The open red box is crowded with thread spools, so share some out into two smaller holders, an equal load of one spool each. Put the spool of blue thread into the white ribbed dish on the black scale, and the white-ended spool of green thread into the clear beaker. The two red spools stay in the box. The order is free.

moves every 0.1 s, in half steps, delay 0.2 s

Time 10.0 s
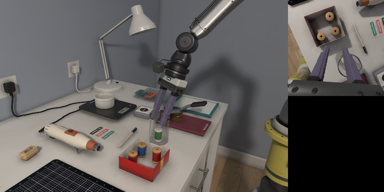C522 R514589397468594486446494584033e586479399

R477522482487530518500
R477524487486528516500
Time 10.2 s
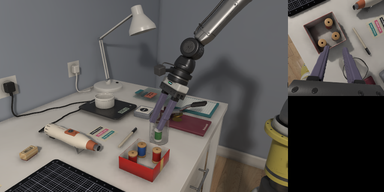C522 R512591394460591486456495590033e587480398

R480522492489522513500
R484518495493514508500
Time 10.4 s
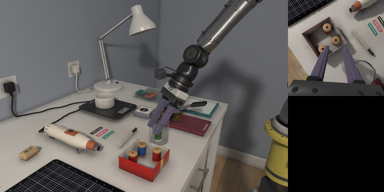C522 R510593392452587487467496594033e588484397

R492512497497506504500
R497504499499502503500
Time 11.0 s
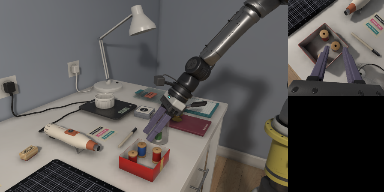C522 R507597391445582488478500598033e591492396

R486524494
R484524495
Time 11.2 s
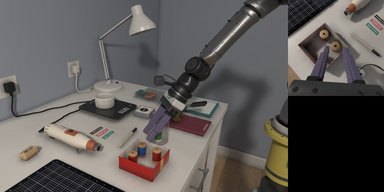C522 R506598391445582488478500598033e591493396

R485522497
R487520498
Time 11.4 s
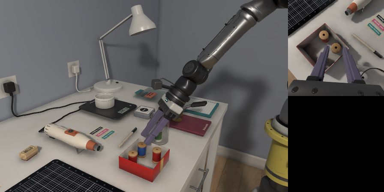C522 R504600390445582488478500598033e589495396

R490516498
R493510499
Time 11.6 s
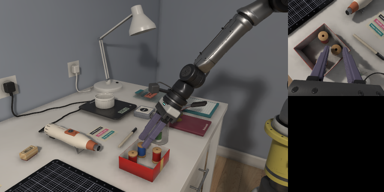C522 R503603390445582488478500598033e587498396

R496504500
hold
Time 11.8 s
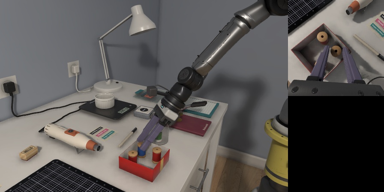C522 R502605389445582488478500598033e586499396

hold
hold
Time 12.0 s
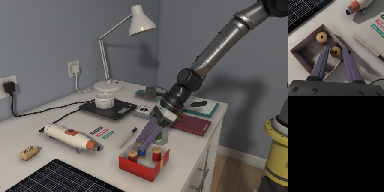C522 R501605389445582488478500598033e585500396

R502502499500500500486
hold
hold
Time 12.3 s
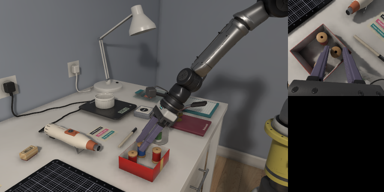C522 R501605389444582488478500598033e585500396

hold
hold
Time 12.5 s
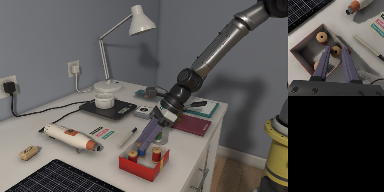C522 R501605389444582488478500598027e585500396

R500500500499500498490
hold
R500500500500500500500
hold
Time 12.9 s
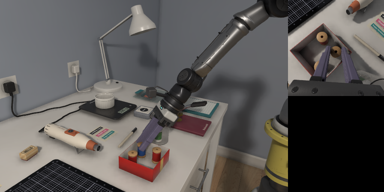C522 R501605389445582488478500598026e585500396

hold
R498486501
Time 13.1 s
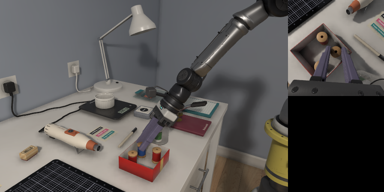C522 R501605389445582487478500598026e585500396

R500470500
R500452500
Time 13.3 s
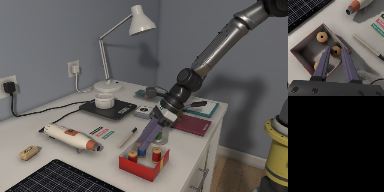C522 R501605389445582488478500598026e585500396

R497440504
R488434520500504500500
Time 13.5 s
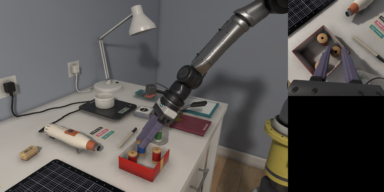C522 R501602389445582488478500598026e585497396

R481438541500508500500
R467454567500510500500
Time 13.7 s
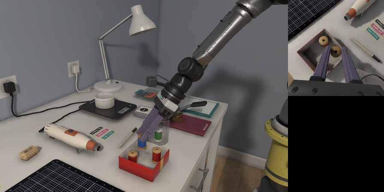C522 R501596390445582488478500598027e586491396

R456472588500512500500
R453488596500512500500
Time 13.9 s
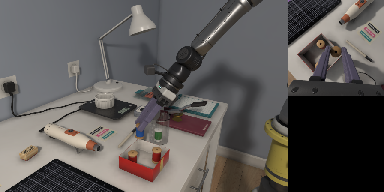C522 R499589394444582489481500598028e585485397

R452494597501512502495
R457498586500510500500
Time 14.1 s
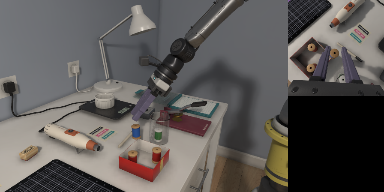C522 R494586403444583491485501599024e581483401

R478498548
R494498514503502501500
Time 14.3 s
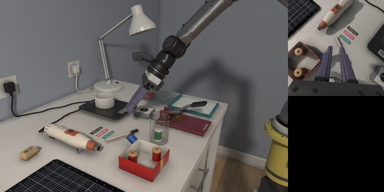C522 R488585416444582494490501600019e575485408

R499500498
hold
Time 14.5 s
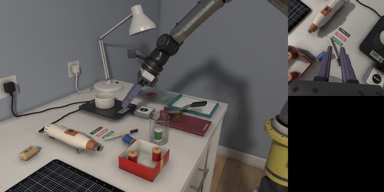C522 R486585420444583494491501600019e574485409

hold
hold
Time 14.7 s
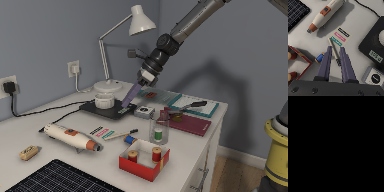C522 R486585420444583496492500600019e574485408

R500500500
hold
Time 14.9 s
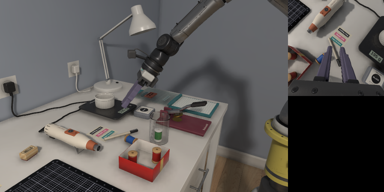C522 R486585420444582496492500600019e574485408

R503502496500506500522
R509506486500516500500
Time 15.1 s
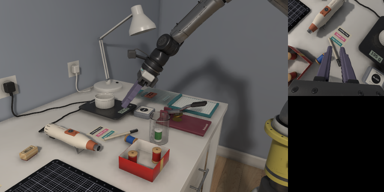C522 R486585420444582496492500600019e574485408

R513510482502520499500
R510508486502518499500
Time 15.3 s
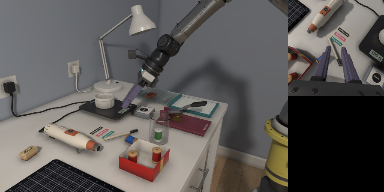C522 R487586419444583499497500600040e574484407

R508506489500514500500
R505504488500512500500
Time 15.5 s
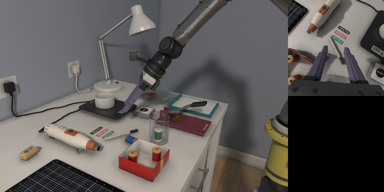C522 R488586417444583503503499600041e574483406

R507504487500512500500
R509508486500514500500
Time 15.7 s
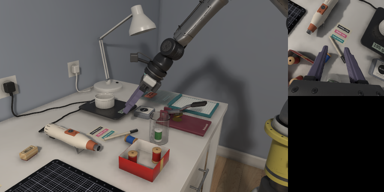C522 R489587416444583505508499600041e573482404

R509508486500516500500
R510510486502516499500
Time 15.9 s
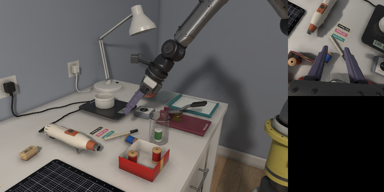C522 R490587415444582508513499599041e572480403

R510510486501518497500
R512510485501520497500
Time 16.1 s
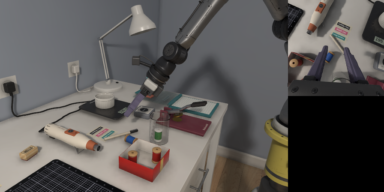C522 R491589413445582512520499598041e570479400

R516514478502526499500
R520520474502532499500
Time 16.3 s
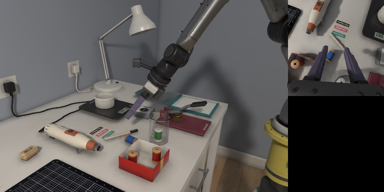C522 R492590412446583516526499597041e569479399

R521522471502536499500
R519526472502538499500
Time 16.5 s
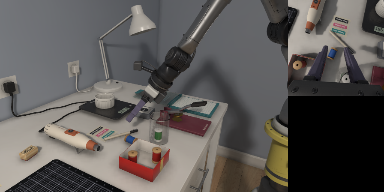C522 R495592408449583524539497592041e568480394

R517532476502536499500
R513534482502534499500
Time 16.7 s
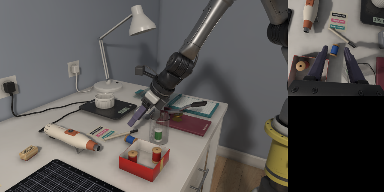C522 R496594406452583529548497587041e567481392

R507532492500526500500
R500524500500516500500
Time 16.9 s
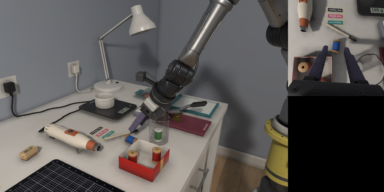C522 R498597403457583536560496580041e564483387

R496514502
hold
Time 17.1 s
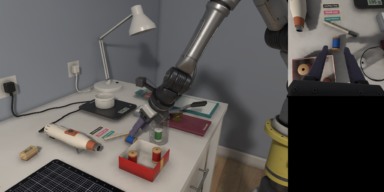C522 R499601403461583540567496574041e561486384

hold
hold
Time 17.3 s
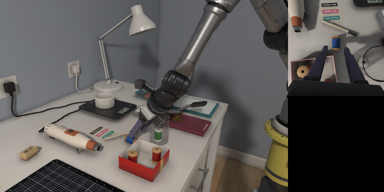C522 R498602403461583541568495573041e560488384

R495512507
R490524514
R487532518
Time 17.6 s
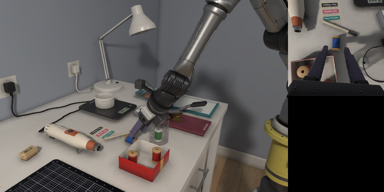C522 R498603404461583541568496574041e559488384

R484534517
R486532516
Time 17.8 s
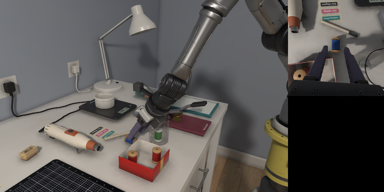C522 R497605405461583541568496574041e558490385

R487528514
R489520510
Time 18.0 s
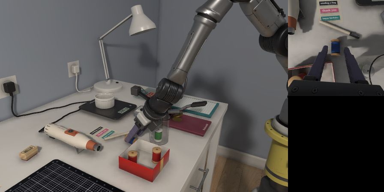C522 R495609407461583541568495574041e555492386

R494514505
R496506502
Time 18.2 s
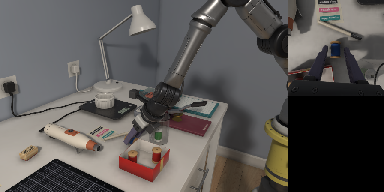C522 R494612408461583541568495574041e552495387

hold
hold
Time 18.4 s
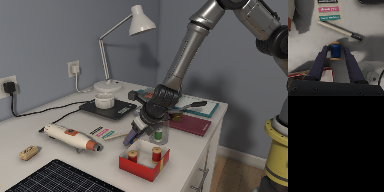C522 R493613409461583541568496574041e551496387

R500500500500500500468
hold
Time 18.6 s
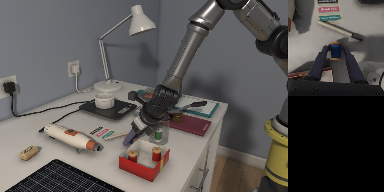C522 R493613409461583541568496574041e551497387

hold
hold
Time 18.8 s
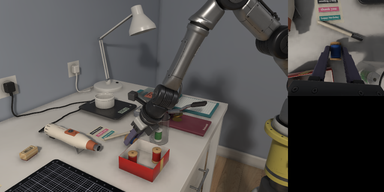C522 R493613409461583541568496574024e551497387

hold
hold
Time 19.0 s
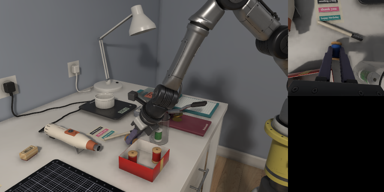C522 R493613409461583541568496574016e551497387

R500484500
R500468500
R499456503500496500500
R497450504500490500500
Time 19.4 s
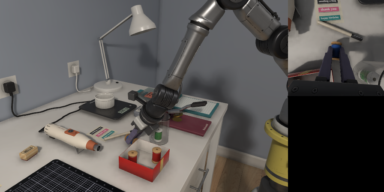C522 R493611409461583541568496574016e553494387

R493452508498480501500
R489458513497470499500
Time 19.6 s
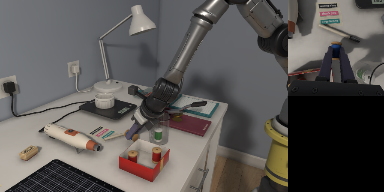C522 R493606409460583540566496575016e556490388

R485464519498464501500
R483470524496462502500
